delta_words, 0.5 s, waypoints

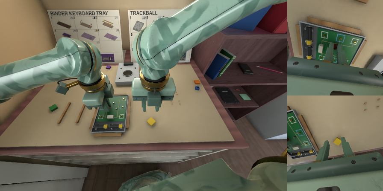R 25 292 179, 0 100 0, 100 0 1, 34. L -145 327 205, 0 100 0, -3 0 100, 10. Base. Head -16 51. Camera 365, 0 78 63, 100 0 0

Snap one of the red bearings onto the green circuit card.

R away 1 L down 14 near 1 tipnear 1 close 10 B500500500
